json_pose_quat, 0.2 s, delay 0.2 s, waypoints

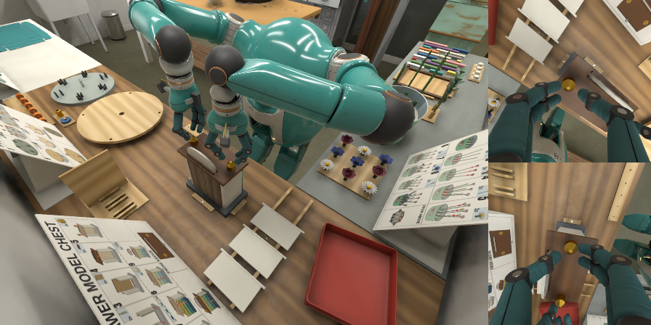R 454 -10 237, 1 1 -100, -97 -24 -1, 25, tips 0 -22 146, 12 20 147, -12 20 147. L 451 137 238, 0 0 -100, 59 -81 0, 25, tips 0 21 145, 12 -21 146, -12 -20 146. Base. Camera 728 418 668, -50 -42 -76, -66 75 1
{"right": {"position": [0.454, -0.010, 0.237], "rotation": [0.005, -0.787, 0.618, -0.002], "gripper": 0.025, "thumb": [0.000, -0.022, 0.146], "index": [0.012, 0.020, 0.147], "middle": [-0.012, 0.020, 0.147]}, "left": {"position": [0.451, 0.137, 0.238], "rotation": [0.001, -0.950, -0.312, 0.002], "gripper": 0.025, "thumb": [0.000, 0.021, 0.145], "index": [0.012, -0.021, 0.146], "middle": [-0.012, -0.020, 0.146]}, "base": [0.000, 0.000, 0.000]}

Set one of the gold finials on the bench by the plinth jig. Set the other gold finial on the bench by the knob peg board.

{"right": {"position": [0.453, -0.011, 0.229], "rotation": [0.006, -0.409, 0.913, 0.004]}, "left": {"position": [0.449, 0.138, 0.228], "rotation": [0.002, -0.986, 0.167, 0.001], "index": [0.012, -0.020, 0.147]}, "base": [0.001, 0.000, 0.000]}
